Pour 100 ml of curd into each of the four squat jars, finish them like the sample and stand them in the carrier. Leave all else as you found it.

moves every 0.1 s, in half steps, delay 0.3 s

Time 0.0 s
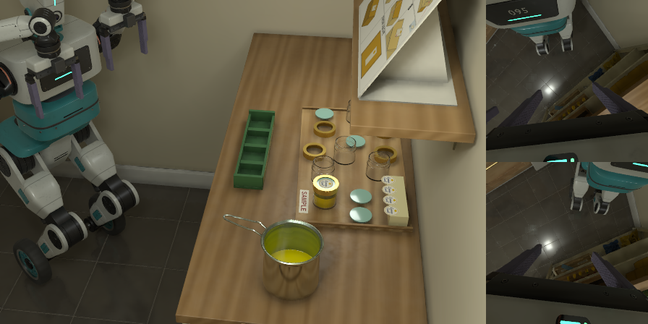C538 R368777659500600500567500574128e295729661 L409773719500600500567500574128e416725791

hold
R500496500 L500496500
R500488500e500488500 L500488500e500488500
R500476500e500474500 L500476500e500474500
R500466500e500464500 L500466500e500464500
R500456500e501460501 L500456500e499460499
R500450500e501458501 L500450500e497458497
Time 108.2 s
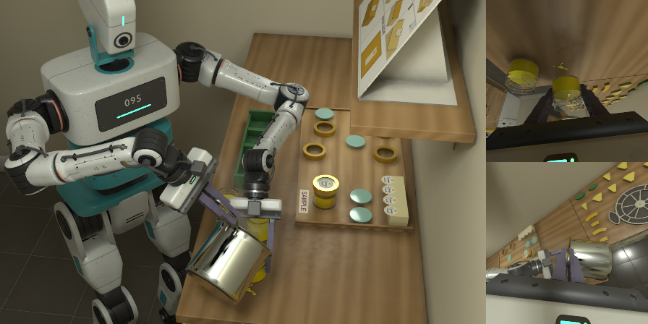C538 R496755515559580513447550432006e389729525 L505812529494571430600500492065e534766648

hold
hold
hold
hold
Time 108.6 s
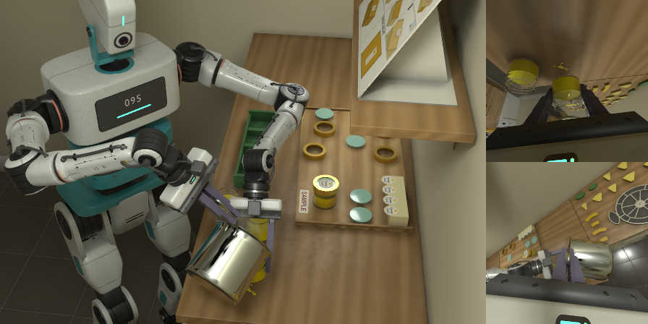C538 R496755515559580513447550432006e389729525 L505812529494571430600500492065e534766648

hold
hold
hold
hold
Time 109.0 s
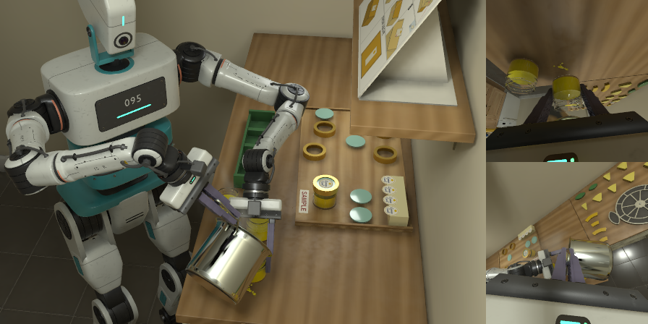C538 R496755515559580513447550432006e389729525 L505812529494571430600500492065e534766648

hold
hold
hold
R493482493 L509498514e507492518
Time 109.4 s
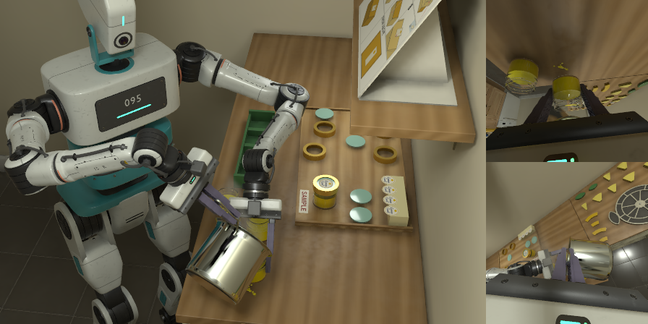C538 R496755515559580513447550432006e389729525 L505812529494571430600500492065e534766648

R486468486 L520498531
R484466485501504499500 L529494545499502501500
R487476488506510494500 L528490557499504501500
R491490492510518490500 L520478572500508500500
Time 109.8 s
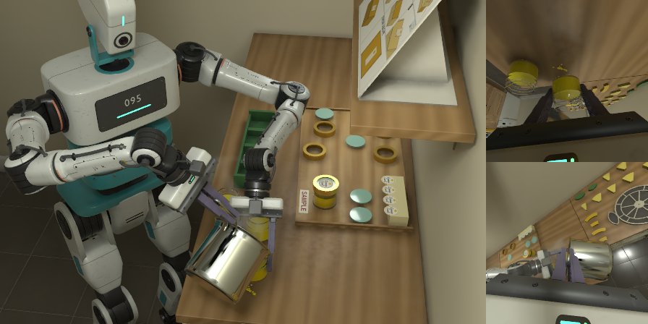C538 R495753513558580513447550432006e389727525 L508812532494571430600500492065e535765651

R493504499511522488500 L507470585501514499500
R494510509512524487500 L503464592500516500500
R497510511511524486500 L503466595500516500500
R496512516511522486500 L503478598500516500500
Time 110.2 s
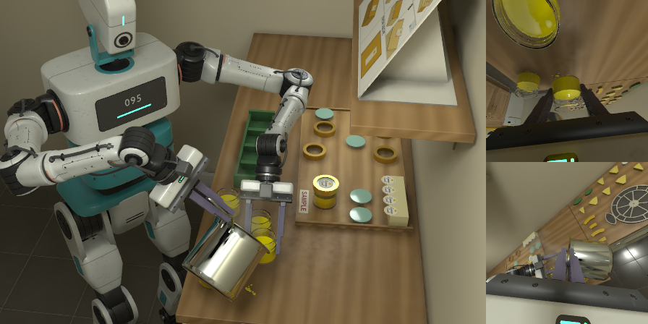C538 R493752512567574510442559444006e382730523 L512808550489571430599500484065e539762668

R497512517510522484500 L503490600500518500500
R498512520510524484500 L503496600500518500500
R496510518510524484500e463506498 L503498600500516500500
R496512518511522483500e467506499 L503500600501516501500
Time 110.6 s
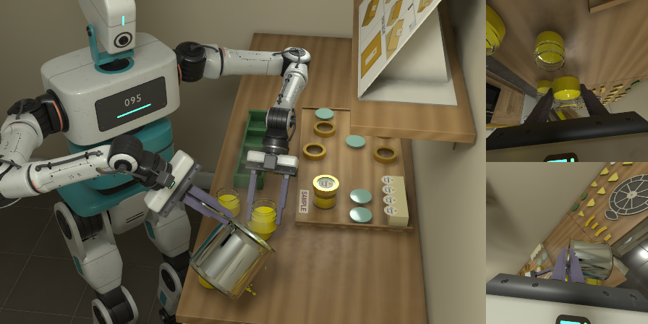C538 R493755514575566503441569458006e371735520 L513804569481570432596500473065e537756690

R497510517510522481500e472506501 L505504599501518501500
R496512518511522483500e477510500 L503522592500516500500
R495512517511522483500 L503542581500514500500
R495516517511524483500 L504562562500510500500
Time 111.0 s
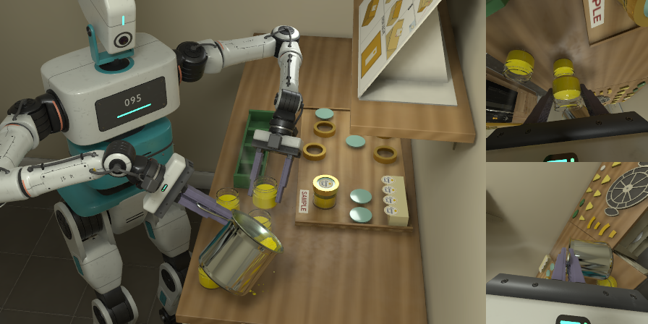C538 R492759518584554490446580475006e363738520 L514804593472570435592500460065e529749710

R496520518510524481500 L502572544503508500500
R505518524507522481500 L500566525
R510520530504522479500 L500554508
R513518532501522479500 L500538503
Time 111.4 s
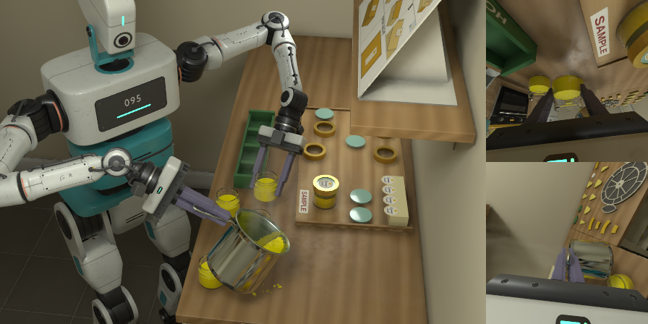C538 R492763522587544479453587488006e360743520 L515816605467571437589500454065e524746718

R513518532501520479500 L499524501500500500513
R513516532500522477500
R512520534500522477500 L499502501
R513518532500520477500
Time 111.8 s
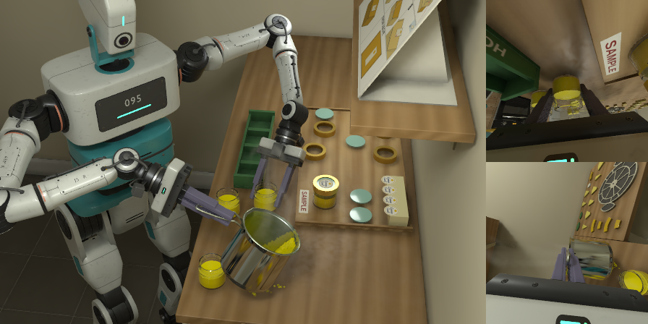C538 R495768528587531463465593496006e369755520 L515826606467571438588500453065e525747716

R512516531500520477500
R510516532500522477500e564552531
R511518535498522476500e566550538
R512516534497522475500e562554546
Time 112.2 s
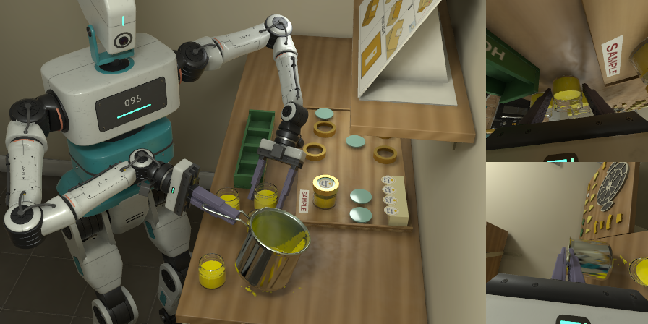C538 R497774535583518447479598500006e383770525 L515826606467571438588500453078e525747716

R513518532497522477500
R519516532494520477500
R523514534491520478500
R519512529493516482500
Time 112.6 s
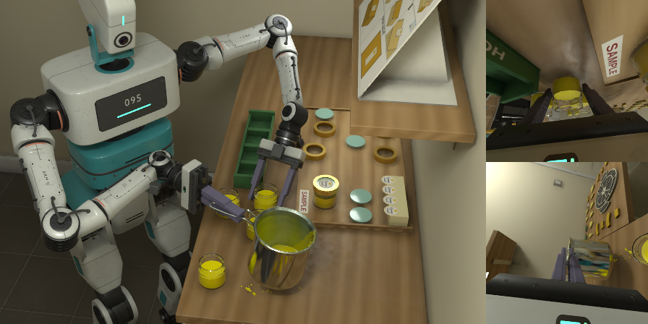C538 R501780543571503430496600501006e398781535 L515826606467571438588500453078e525747716

R515506522494512486500
R506500511
R501496504496500493500 L500498500
hold
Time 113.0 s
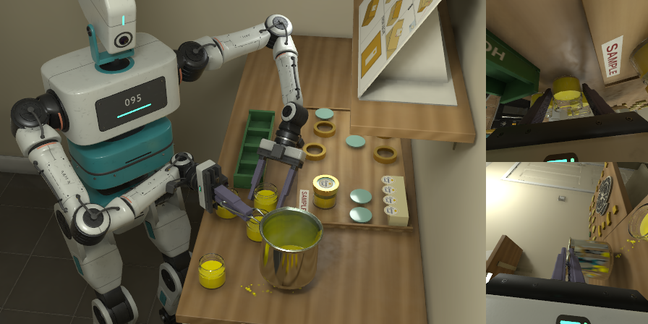C538 R505784549562494422505600496006e410788547 L515826606467571438588500453078e525747716

hold
hold
hold
hold
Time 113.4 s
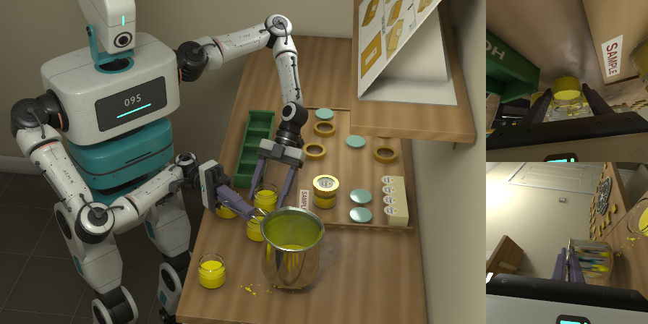C538 R505784549563494422505600497006e410788548 L515826606467571438588500453078e525747716

hold
hold
hold
hold
